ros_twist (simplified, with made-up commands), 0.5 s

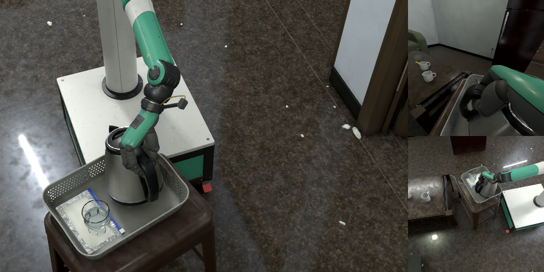R 559 -121 699, 44 4 -90, 22 -97 7, 0, tips 22 51 150, 27 67 152, 6 58 149. Camera 1616 -412 2230, -57 25 -78, 37 93 3

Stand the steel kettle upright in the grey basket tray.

twist: {linear: {x: 0.047, y: 0.015, z: -0.053}, angular: {x: -0.08, y: 0.26, z: 0.00}}
gripper: {position: 0.000}
thumb: {thumb_x: 0.000, thumb_y: 0.000, thumb_z: 0.000}
index: {index_x: 0.000, index_y: 0.000, index_z: 0.000}
middle: {middle_x: 0.000, middle_y: 0.000, middle_z: 0.000}
